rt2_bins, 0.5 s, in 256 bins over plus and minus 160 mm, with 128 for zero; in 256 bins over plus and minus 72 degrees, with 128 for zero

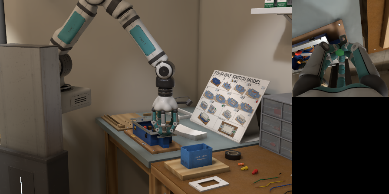R 207 -451 72, 0 0 -100, -95 31 0, 18, tips 0 -18 147, 16 -4 146, 13 9 146, -5 16 146, -19 2 146. Base. Camera -1103 -1153 521, 84 51 -20, 52 -86 -1

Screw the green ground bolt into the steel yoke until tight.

0 127 127 128 128 127 122 252 128 129 127 128 129 128 126 131 128 128 128 127 128 127 127 128 128 128
